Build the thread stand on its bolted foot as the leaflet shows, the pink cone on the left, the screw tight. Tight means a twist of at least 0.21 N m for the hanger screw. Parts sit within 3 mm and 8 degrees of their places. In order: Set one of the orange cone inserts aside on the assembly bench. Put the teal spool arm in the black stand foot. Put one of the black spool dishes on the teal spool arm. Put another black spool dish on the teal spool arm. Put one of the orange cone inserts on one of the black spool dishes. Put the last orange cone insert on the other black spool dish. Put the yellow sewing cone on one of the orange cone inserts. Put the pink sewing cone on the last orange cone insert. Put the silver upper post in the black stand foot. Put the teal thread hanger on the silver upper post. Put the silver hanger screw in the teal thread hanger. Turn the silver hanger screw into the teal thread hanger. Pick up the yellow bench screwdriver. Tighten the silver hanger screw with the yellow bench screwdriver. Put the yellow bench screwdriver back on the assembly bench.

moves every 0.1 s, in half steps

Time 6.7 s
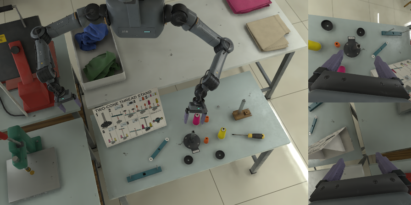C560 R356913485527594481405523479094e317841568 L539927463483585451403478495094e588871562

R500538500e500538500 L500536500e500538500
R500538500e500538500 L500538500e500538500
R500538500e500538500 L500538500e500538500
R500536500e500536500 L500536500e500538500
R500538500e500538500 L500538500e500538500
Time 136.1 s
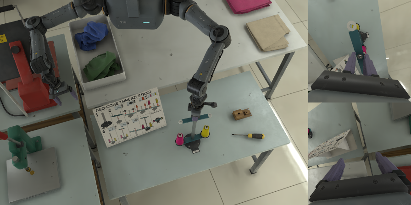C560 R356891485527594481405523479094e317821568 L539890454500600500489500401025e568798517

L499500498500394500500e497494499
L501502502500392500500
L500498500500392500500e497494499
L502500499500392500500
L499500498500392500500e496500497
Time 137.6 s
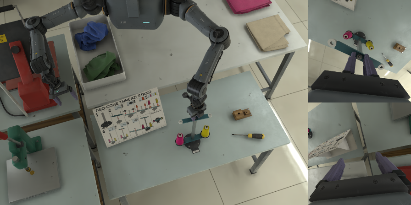C560 R356891485527594481405523479094e317821568 L539891454501600500585499553025e567800517

hold
hold
hold
hold
hold
hold
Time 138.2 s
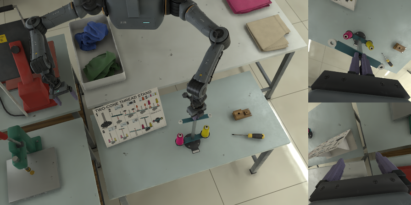C560 R356891485527594481405523479094e317821568 L539891454501600500585499552009e567800517

L500500500500508500500
L500500500500546500500
L500500500500586500500
L500500500500604500500e495482498
L500500500500608500500
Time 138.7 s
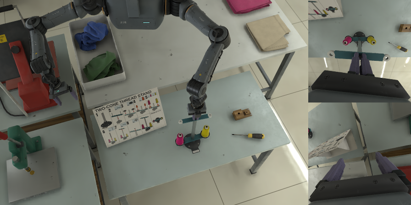C560 R356891485527594481405523479094e317821568 L539891454501600500600499501009e567798517

L498500501500610500500
L498500501500610500500e493478499
L498500501501608502500
L500500500501608502500
L500500500500608500500e501494502
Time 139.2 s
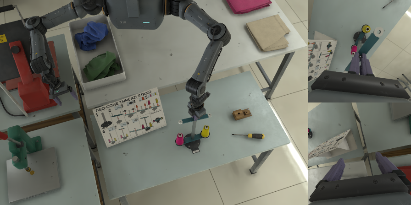C560 R356891485527594481405523479094e317821568 L539891454500600500551500414009e565793517

L498500501500608500500
L498500501500608500500e500500500
L500500500500608500500e505508502
L500500500500608500500
L500500500501608502500e500500500
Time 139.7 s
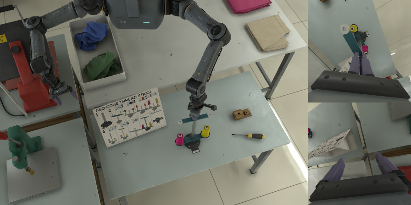C560 R356891485527594481405523479094e317821568 L539891454500600500453500412009e565792517

L500500500500608500500
L500500500498610501500e503504501
L500500500498610501500
L500500500500608500500e500500500
L499500498500608500500
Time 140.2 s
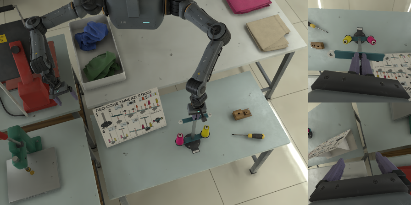C560 R356891485527594481405523479094e317821568 L539891454500600500400500496009e565792517

L500500500501608502500e500502500
L498500501501608502500e502510499
L498500501500608500500
L500500500500608500500e500498500
L500500500500610500500
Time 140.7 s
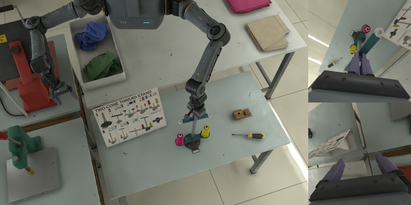C560 R355891485527594481405523479094e317821568 L539891454500600501445500584009e565793516

L500500500501610502500e500502500
L500500500501608502500
L500500500500608500500
L500500500500602500516
L500500500500562500500
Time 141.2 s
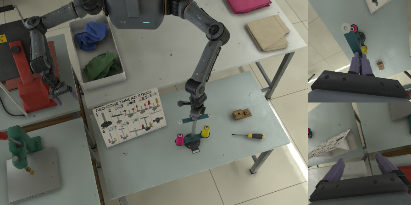C560 R356891485527594481405523479094e317821568 L539891454500600501542499591009e563790516

hold
L500500500498504501500
hold
hold
L500500500
hold
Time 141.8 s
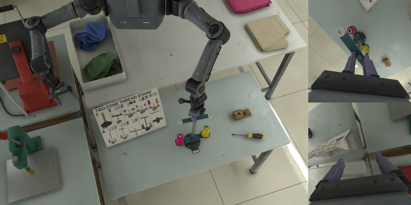C560 R356891485527594481405523479094e317821568 L539891454500600500551500586025e564790516

L500498500
hold
hold
hold
L500500500502452499500
L500500500502406499500
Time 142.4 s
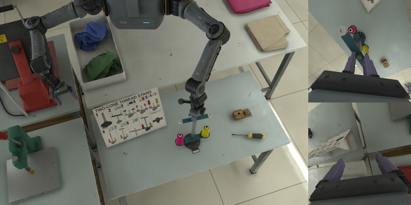C560 R356891485527594481405523479094e317821568 L539891453500600501538499593025e564790516

L501500502500392500500
L501500502500392500500
L500500500500392500500
L500500500500392500500
L500500500500392500500
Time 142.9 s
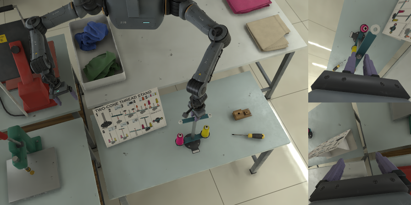C560 R355891485527594481405523479094e317821568 L539891454499600500440499580025e567797517

L500500500500392500500
L500500500500392500500e500500500
L500500500500390500500
L499500498500392500500e497494499
L502502499502392499500
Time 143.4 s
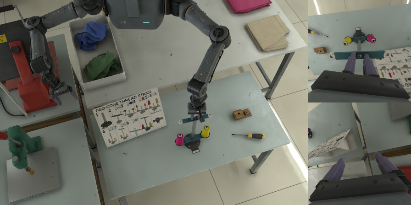C560 R356891485527594481405523479094e317821568 L539891454499600500401499489025e568798517

L500498500502392499500e500498500
L500500500500390500500
L500500500500390500500e500498500
L501502502500390500500e500498500
L499498498500392500500e500500500
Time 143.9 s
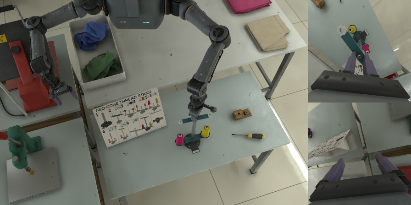C560 R356891485527594481405523479094e317820568 L539891454500600499460499409025e568798517

L500500500500392500500e497498499
L500500500500392500500
L501500502500392500500e500498500
L500500500500390500500e496496497
L499500498500392500500e494494496
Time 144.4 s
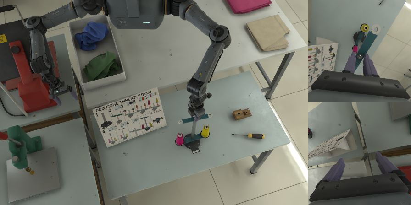C560 R356891485527594481405523479094e317820568 L539890454500600499558499419025e568798517

L501502502503392501500
L501500502500392500500e500500500
L500500500500390500500
L499500498500392500500e497494499
L500502500500392500500
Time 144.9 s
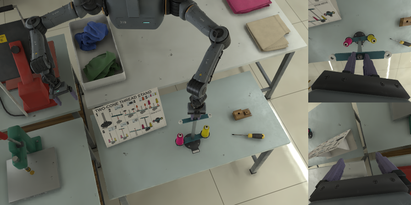C560 R355891485527594481405523479094e317821568 L539891454500600500600500508025e567798517

L500498500500398500500
L501500502500436500500
Le500498500
hold
L499500498500500500475
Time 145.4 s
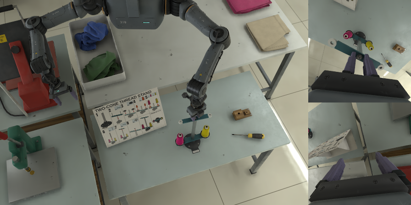C560 R356891485527594481405523479094e317821568 L539891454501600500584499554025e567799517

hold
hold
hold
hold
hold
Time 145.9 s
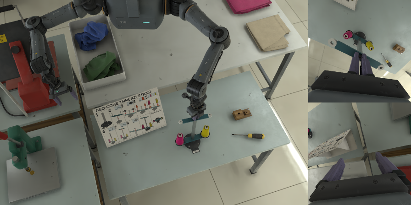C560 R356891485527594481405523479094e317821568 L539891454501600500584499555009e567799517

hold
hold
L500500500500508500500
L500500500500546500500
L500500500500588500500
L500500500500604500500e496478500
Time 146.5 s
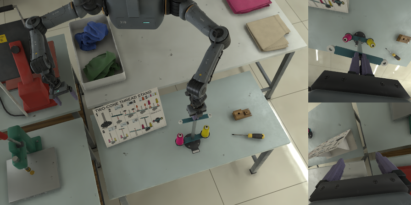C560 R356891485527594481405523479094e317821568 L539891454501600500597499523009e567798517

L500500500500608500500
L499500498500608500500
L497500499500608500500
L497500499500610500500
L500500500500608500500
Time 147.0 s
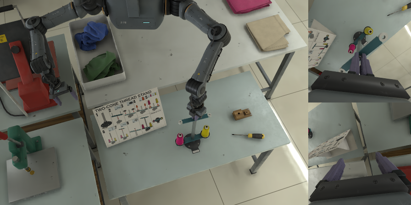C560 R356891485527594481405523479094e317821568 L539891454501600500569499428009e566793517

L500500500500608500500
L500500500500608500500e504500503
L500500500500608500500e505508502
L500500500500608500500
L500500500500608500500e500500500
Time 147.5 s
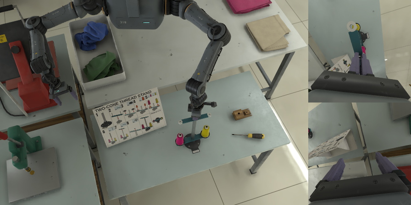C560 R356891485527594481405523479094e317821568 L539891454500600500474500403009e565792517

L498500501500608500500
L498500501501608502500e504500503
L500500500501610502500
L500500500498610501500e502508499
L500500500498608501500
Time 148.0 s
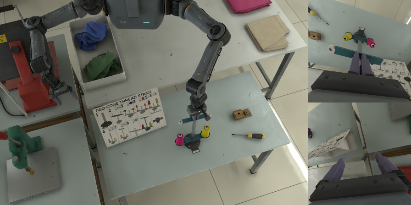C560 R356891485527594481405523479094e317821568 L539891454500600500404500473009e565793517

L500500500500608500500e500502500
L500500500500608500500
L500500500500608500500e500500500
L500500500500608500500
L500500500501608502500e499504498
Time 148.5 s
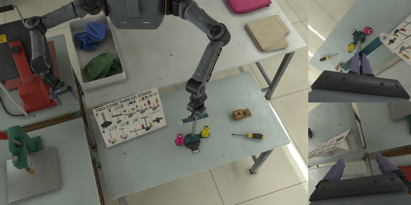C560 R356891485527594481405523479094e317821568 L539891454500600500427500569009e565792516

L500500500501610502500
L500500500500610500500e500502500
L498500501500608500500
L500500500500608500500
L500500500500600500516
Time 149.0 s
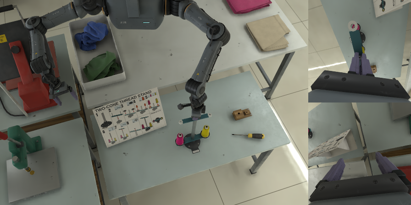C560 R356891485527594481405523479094e317821568 L539891454500600501523499597009e564791516

L500500500500562500500
L500500500500522500500
hold
hold
hold
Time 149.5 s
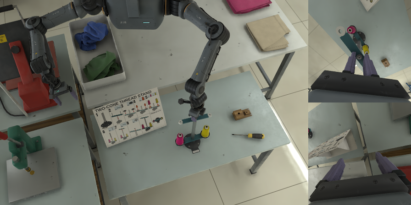C560 R356891485527594481405523479094e317821568 L539891454500600501549499587025e563790516

hold
hold
L500498500
hold
hold
hold
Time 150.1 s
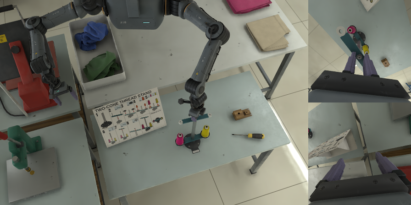C560 R356891485527594481405523479094e317821568 L539891454500600501548499588025e563789516

L500500500500454500500
L500500500500408500500
L501500502500392500500
L501500502500392500500
L500500500500392500500
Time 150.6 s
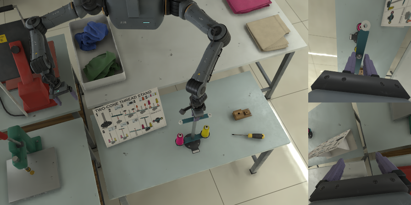C560 R356891485527594481405523479094e317821568 L539891454500600501465499594025e566794517

L500500500500392500500
L500500500500392500500e505512502
L500500500500392500500
L499500498500392500500
L500500500500392500500e503504501
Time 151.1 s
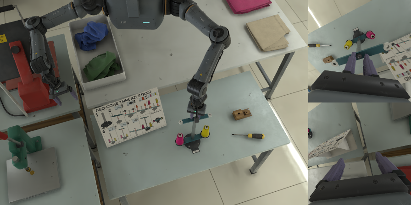C560 R356891485527594481405523479094e317821568 L539891454499600500402499518025e568799517

L500500500500392500500e500498500
L500500500500392500500e497494499
L501502502502392499500
L500500500500392500500e500500500
L502500499500392500500
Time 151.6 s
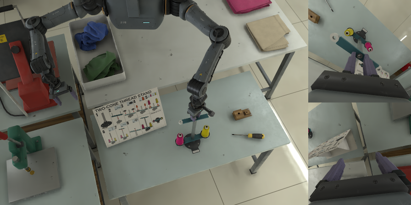C560 R356891485527594481405523479094e317821568 L539891454500600500434499425025e568799517

L500500500500392500500e497494499
L500500500500392500500
L499498498500392500500e497494499
L502500499500392500500
L500500500500392500500e500498500
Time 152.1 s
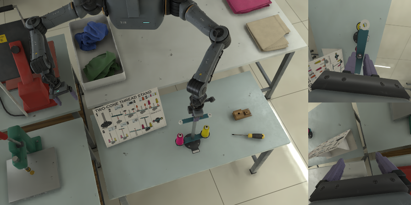C560 R356891485527594481405523479094e317821568 L539891453500600499530499405025e568798517

L501500502502390499500
L500500500500392500500e496500497
L500502500500392500500e497496499
L500500500500392500500
L500500500500392500500e500500500
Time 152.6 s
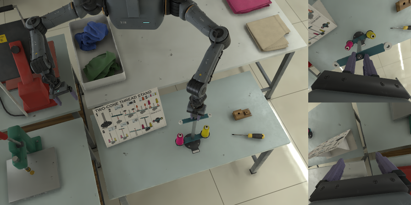C560 R356891485527594481405523479094e317821568 L539891453501600500597499478025e567799517

L500500500501392502500
L500500500500392500500e499510498
L501502502500398500500
L500500500500438500500
L500502500500478500500
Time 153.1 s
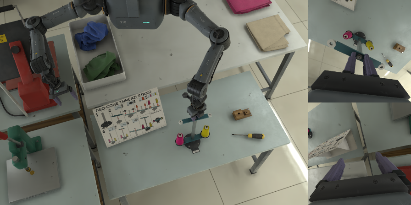C560 R356891485527594481405523479094e317820568 L539891454500600500584499554025e568801517

hold
L500500500500500500475
hold
hold
hold
hold
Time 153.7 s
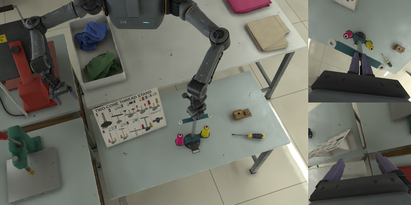C560 R356891485527594481405523479094e317821568 L539891454500600500584499554010e568801517

hold
L500500500500508500500
L500500500500544500500
L500500500500582500500e495484498
L500500500500600500500
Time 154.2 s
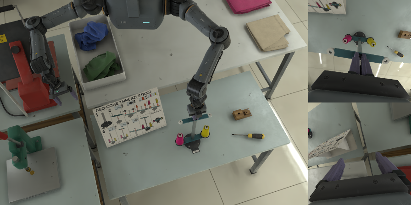C560 R356891485527594481405523479094e317821568 L539891454500600500599499515009e567799517

L500500500500602500500
L498500501500602500500
L498500501500604500500e496478500
L498500501500604500500
L500500500500602500500
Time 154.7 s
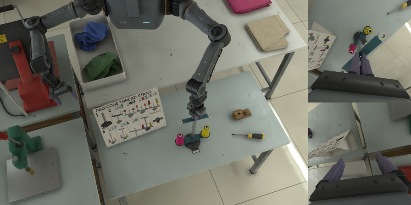C560 R356891485527594481405523479094e317821568 L539891454501600500567500426009e566795517

L500500500500602500500
L500500500500602500500
L498500501500602500500e497494499
L498500501500604500500e503504501
L500500500500604500500
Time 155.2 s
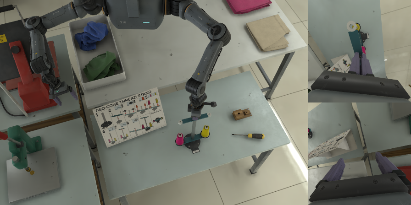C560 R356891485527594481405523479094e317821568 L539891454500600500476500403009e566793517

L500500500501602502500e500500500
L500500500500602500500
L500500500500602500500e504500503
L500500500500602500500
L500500500500602500500e503504501
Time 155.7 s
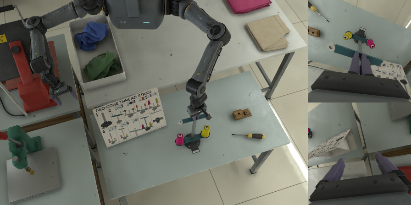C560 R356891485527594481405523479094e317821568 L539891454500600500406500466009e565792516

L500500500500604500500
L500500500499604503500e500500500
L500500500500604500500e503506501
L498500501500596500516
L498500501500560500500
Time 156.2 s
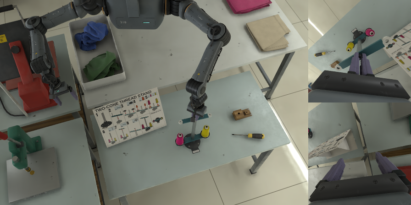C560 R356891485527594481405523479094e317821568 L539891454500600500416500554010e565793516

hold
L498500501501504502500
hold
hold
hold
L500498500
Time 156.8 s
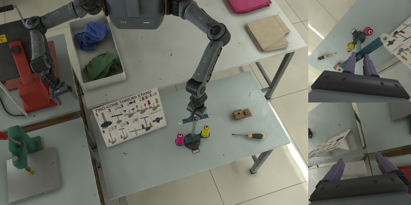C560 R356891485527594481405523479094e317821568 L539891454499600501418499557025e565792516

hold
hold
hold
L500488500
L500474500
L505456502499496498500
